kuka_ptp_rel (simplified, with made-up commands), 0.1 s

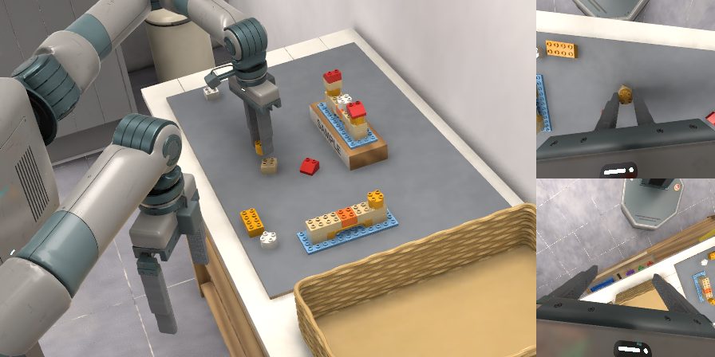R joints 114 39 -87 115 -66 98 -102, 494 -168 1039, 0 0 -100, 0 100 0, 128. L joints 116 87 -120 128 88 -87 90, 398 474 820, 0 1 -100, -76 65 1, 30. Torso joints 579. Base. Camera 967 -985 1931, -29 74 -61, 96 27 -13

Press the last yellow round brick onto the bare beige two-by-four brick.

L: PTP_REL {A1 -0.90, A2 -3.74, A3 0.78, A4 -0.86, A5 0.94, A6 1.07, A7 1.63}
L: GRIP(0.0)
